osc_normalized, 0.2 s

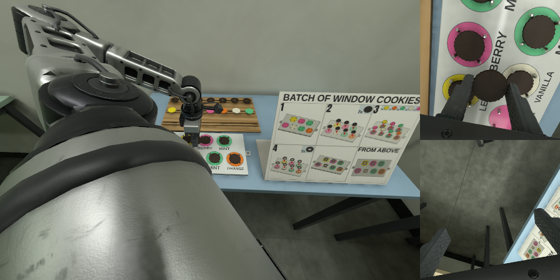R 305 -153 400, 0 0 -100, 0 100 0, 110. L 237 405 66, 0 0 -100, -58 -82 0, 43. Base. Head 57 50. Camera 82 65 499, 35 54 -77, 84 -54 0

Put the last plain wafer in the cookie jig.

[0.000, 0.000, 0.000, 0.000, 0.000, 0.000, -1.00, -0.285, 0.024, -0.015, 0.000, 0.000, 0.000, 0.32, 0.000, 0.000, 0.000, 0.000, 0.000]
